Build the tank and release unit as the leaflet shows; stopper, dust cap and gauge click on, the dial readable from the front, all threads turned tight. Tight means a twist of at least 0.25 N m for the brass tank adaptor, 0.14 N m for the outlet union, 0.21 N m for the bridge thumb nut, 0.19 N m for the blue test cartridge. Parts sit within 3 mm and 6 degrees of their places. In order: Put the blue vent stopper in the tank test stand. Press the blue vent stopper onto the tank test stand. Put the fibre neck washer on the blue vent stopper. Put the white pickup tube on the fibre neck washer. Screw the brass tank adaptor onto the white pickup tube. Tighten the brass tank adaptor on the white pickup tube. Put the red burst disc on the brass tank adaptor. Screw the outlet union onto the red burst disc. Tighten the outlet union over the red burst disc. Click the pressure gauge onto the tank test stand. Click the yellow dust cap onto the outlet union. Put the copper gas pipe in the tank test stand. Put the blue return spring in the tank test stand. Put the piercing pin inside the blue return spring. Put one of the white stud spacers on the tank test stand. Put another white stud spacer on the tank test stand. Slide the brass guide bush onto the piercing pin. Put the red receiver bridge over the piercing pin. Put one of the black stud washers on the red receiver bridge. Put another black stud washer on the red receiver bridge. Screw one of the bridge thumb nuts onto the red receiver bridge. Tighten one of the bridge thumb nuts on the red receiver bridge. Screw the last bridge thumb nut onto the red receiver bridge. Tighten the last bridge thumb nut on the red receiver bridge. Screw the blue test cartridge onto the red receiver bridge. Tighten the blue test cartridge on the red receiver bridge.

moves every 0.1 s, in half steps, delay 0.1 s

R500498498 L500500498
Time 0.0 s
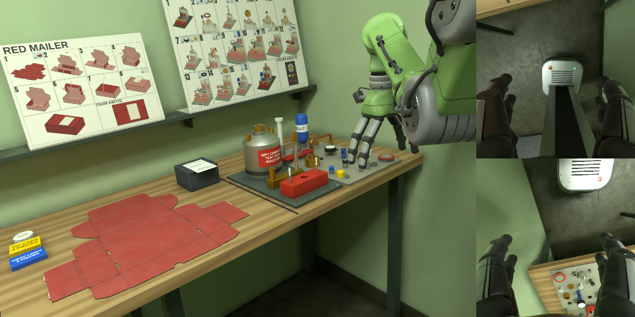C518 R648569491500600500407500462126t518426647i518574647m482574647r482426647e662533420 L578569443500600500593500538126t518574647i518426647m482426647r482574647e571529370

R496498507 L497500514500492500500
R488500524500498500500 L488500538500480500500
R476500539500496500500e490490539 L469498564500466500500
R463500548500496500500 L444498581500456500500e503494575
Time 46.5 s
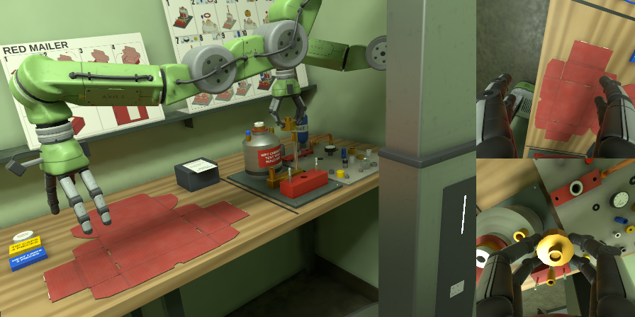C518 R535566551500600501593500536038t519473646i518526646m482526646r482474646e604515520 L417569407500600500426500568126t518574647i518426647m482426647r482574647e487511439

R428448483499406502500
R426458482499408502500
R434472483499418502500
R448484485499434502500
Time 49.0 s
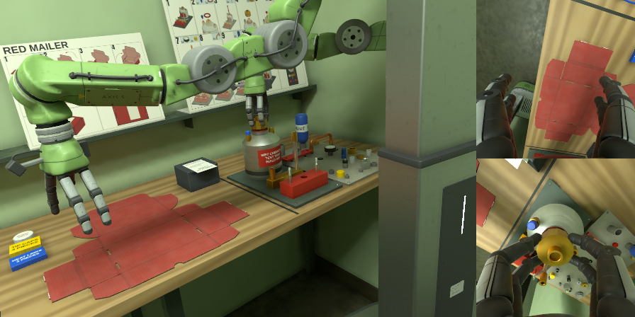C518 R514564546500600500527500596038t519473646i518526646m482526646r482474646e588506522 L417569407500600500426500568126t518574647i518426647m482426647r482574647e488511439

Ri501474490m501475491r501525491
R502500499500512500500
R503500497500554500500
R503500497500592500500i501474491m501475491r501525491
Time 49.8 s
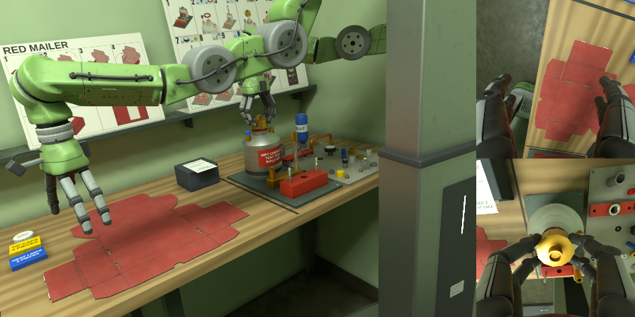C518 R514564546500600500594500534038t519473646i518526646m482526646r482474646e587511522 L417569407500600500426500568126t518574647i518426647m482426647r482574647e488511439

R502500499500614500500i501474490m501475491r501525491
R502500499500616500500i501474490m501475491r501525491
R501500498500616500500i501474490m501475491r501525491
R501500498500616500500i501474490m501475491r501525490
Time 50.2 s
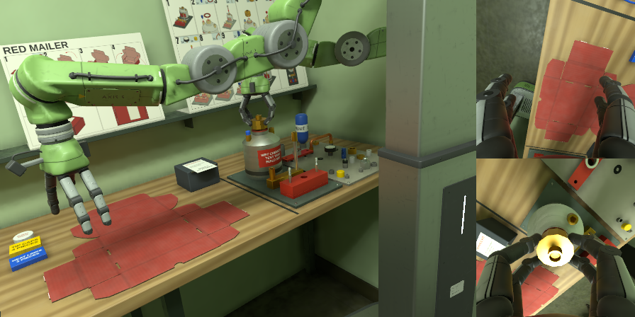C518 R513565545500600500589500455038t519473646i518526646m482526646r482474646e586515522 L417569407500600500426500568126t518574647i518426647m482426647r482574647e488511439

R502500499500614500500i501474490m501475491r501525491
R502500499500614500500i501474490m501475491r501525491
R502500499500616500500i501474490m501475491r501525490
R502500501502616501500i501474490m501475491r501526490
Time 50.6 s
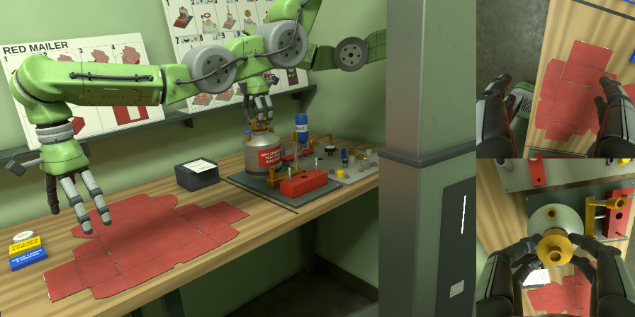C518 R513565546500600500528500404038t519473646i518526646m482526646r482474646e586519523 L417569407500600500426500568126t518574647i518426647m482426647r482574647e488511439

R502500501500616500500i501474490m501475491r501526490
R502500501499614502500i501474490m501475491r501526491e494510500
R502500501499616502500t499519494i501474490m501475491r501526490
R502500501500616500500i501474490m501475491r501526491
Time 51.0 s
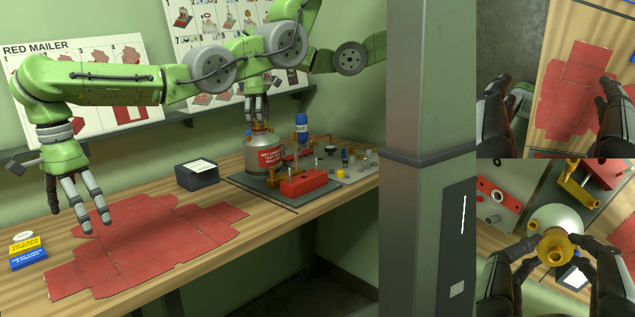C518 R513565546499600500449500414038t519473646i518526646m482526646r482474646e585521523 L417569407500600500426500568126t518574647i518426647m482426647r482574647e488511439

R502500501500616500500i501474490m501475491r501526491
R504500501500614500500t499518494i501474490m501475491r501526491
R504500501500614500500i501474490m501475491r501526490
R504500501500616500500i501474490m501475491r501526490
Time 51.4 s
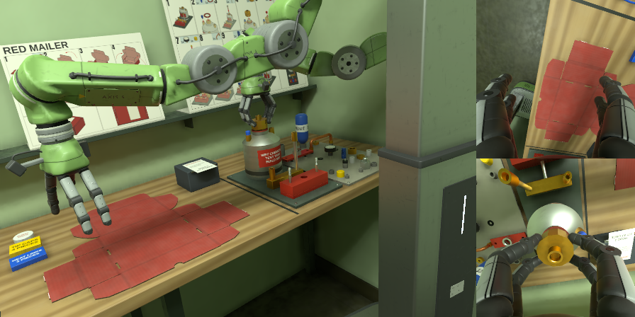C518 R513565546500600500402500478038t519473646i518526646m482526646r482474646e584524523 L417569407500600500426500568126t518574647i518426647m482426647r482574647e488511439

R504500499500616500500i501474490m501475491r501526490
R504500499500616500500t499519494i501474490m501474491r501526490
R504500499500614500500i501474490m501474491r501526490
R504500499500614500500i501474490m501474491r501526490
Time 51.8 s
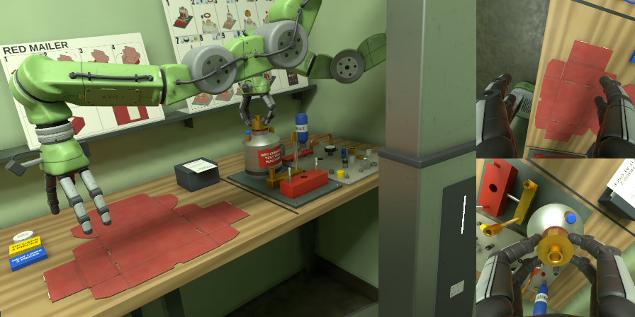C518 R513565546500600500418500557038t518473646i518526646m482526646r482474646e583527524 L417569407500600500426500568126t518574647i518426647m482426647r482574647e488511439

R504500499502614501500i501474490m501474491r501526490
R504500499502602501500i501474490m501474491r501526490
R504500499499562502500i501474490m501475491r501526490
Ri501474490m501475491r501526491
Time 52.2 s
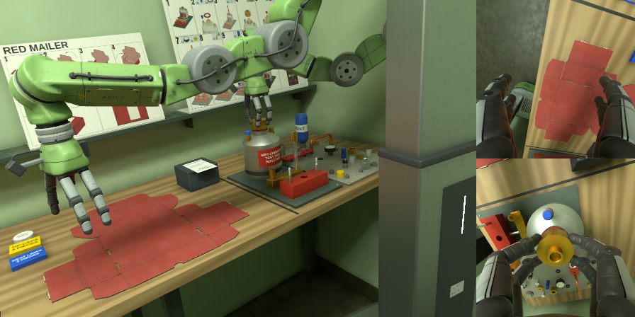C518 R514565546500600500470500596038t518473646i518526646m482526646r482474646e583529524 L417569407500600500426500568126t518574647i518426647m482426647r482574647e488511439

R504498499500502500500i501474490m501475491r501526491
Ri501474490m501475491r501526491
Ri501474490m501475491r501526491
R504496499500500500500i501474490m501475491r501526490
Ri501474490m501475491r501526491
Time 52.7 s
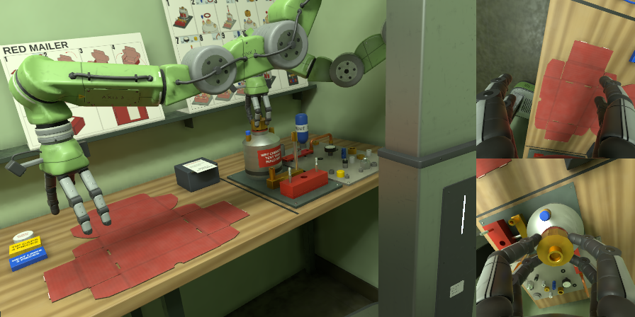C518 R514565546500600500472500596038t518473646i518526646m482526646r482474646e583529524 L417569407500600500426500568126t518574647i518426647m482426647r482574647e488511439

Ri501474490m501475491r501525491
Ri501474490m501475491r501526491
Ri501474490m501475491r501526491
Ri501474490m501475491r501526491
Rt500518494i501474490m501475491r501526490
Ri501474490m501475491r501526490
R504498499t500516495i501477492m501478492r501522492
Rt499507499i500490498m500491498r500510498
R502500499500496500500t499500500i500500501m500501500r500500501
Rt500499500i500501500m500501500r500499500
R503500497500496500500t500498500i500501500m500501500r500499500
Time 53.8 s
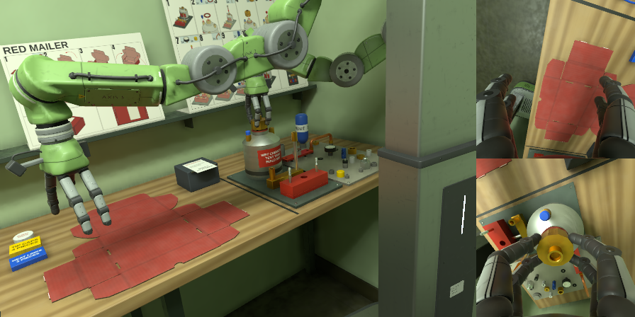C518 R514565546500600500471500596041t519471646i518528647m482528646r482472647e583529524 L417569407500600500426500568126t518574647i518426647m482426647r482574647e488511439

R503500497500496500500t500498500i500502500m500502500r500498500
R502498499500494500500t500496500i500504500m500505500r500495500
R502498499499460502500t500495500i500507500m500507500r500493500
R502498499499418502500
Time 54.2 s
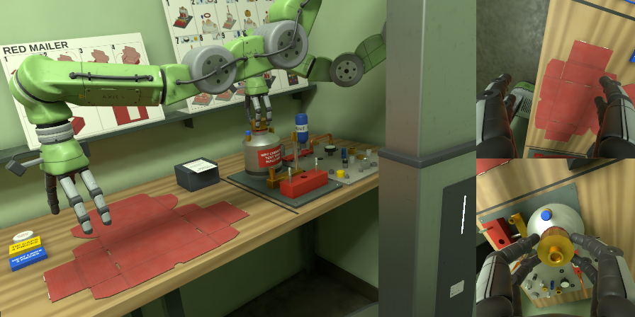C518 R513565546500600500466500594048t519468646i518531647m482531646r482469646e583528524 L417569407500600500426500568126t518574647i518426647m482426647r482574647e488511439

R505498497500390500500i500503500r500497500
R504498499502384501500
R502498499502384501500
R502498499500384500500m500500501
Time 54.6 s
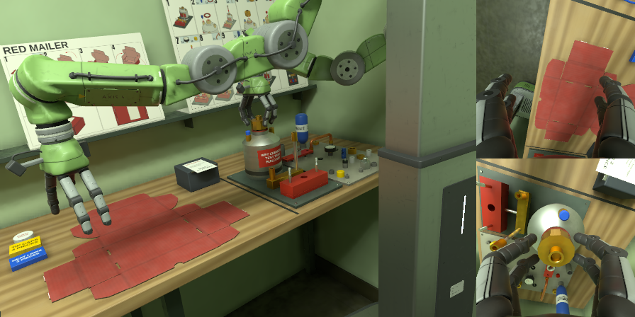C518 R514565546500600500411499545055t519465646i518535647m482535646r482465646e584527523 L417569407500600500426500568126t518574647i518426647m482426647r482574647e488511439

R502498499500384500500
R502498499500384500500
R502498499500384500500
R502498499500384500500
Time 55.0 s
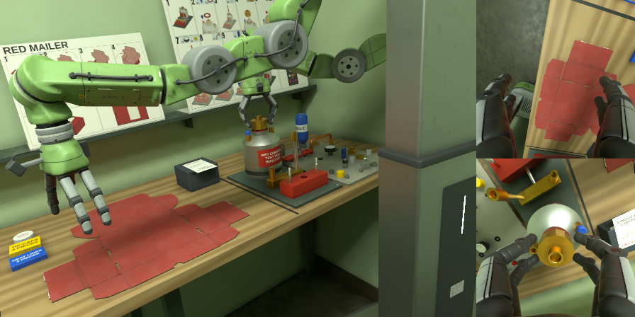C518 R513565546499600500407500464055t519465646i518535647m482536647r482465646e584525523 L417569407500600500426500568126t518574647i518426647m482426647r482574647e488511439

R504498499502384501500
R504498499500382500500
R502498499501382498500
R502498499500384500500
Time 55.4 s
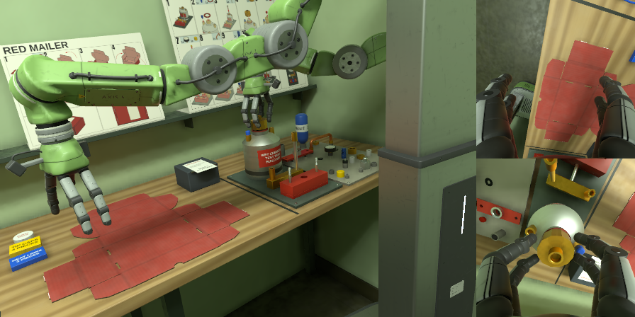C518 R513565546500600500463500407055t519465646i518535647m482536647r482465646e585522523 L417569407500600500426500568126t518574647i518426647m482426647r482574647e488511439

R502500499500384500500
R504498499502384501500
R504498499502384501500
R502498499500384500500
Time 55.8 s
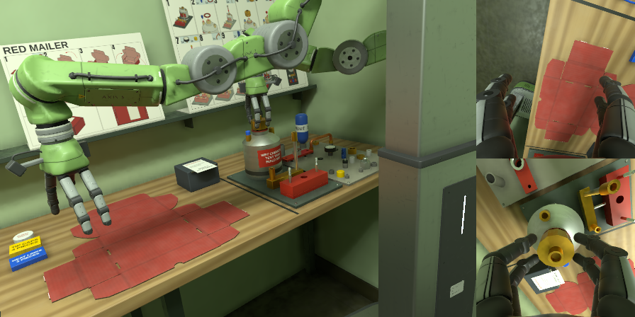C518 R513565546500600500544500410055t519465646i518535647m482536647r482465646e586519523 L417569407500600500426500568126t518574647i518426647m482426647r482574647e488511439

R502498499500384500500
R502498499500384500500
R504500499500384500500
R502498499500382500500
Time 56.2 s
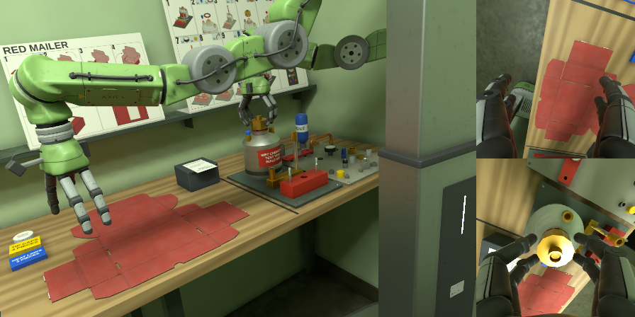C518 R513565546500600500596500471055t519465646i518535647m482536647r482465646e586515522 L417569407500600500426500568126t518574647i518426647m482426647r482574647e488511439

R504498499500382500500
R502498499500384500500
R504498499500384500500
R502498499500382500500
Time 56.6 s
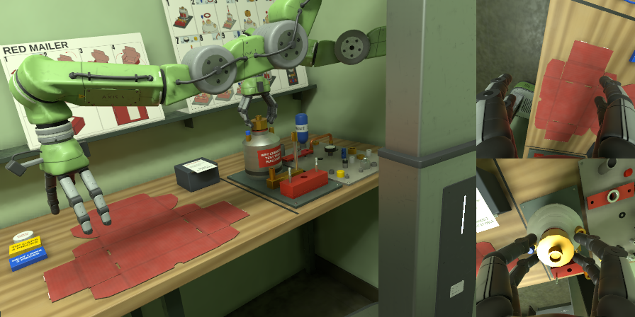C518 R513565546500600500586499551055t519465646i518535647m482536647r482465646e587512522 L417569407500600500426500568126t518574647i518426647m482426647r482574647e488511439

R502498499499384502500
R502498499499384502500
R504498499500384500500
R504498499500386500500
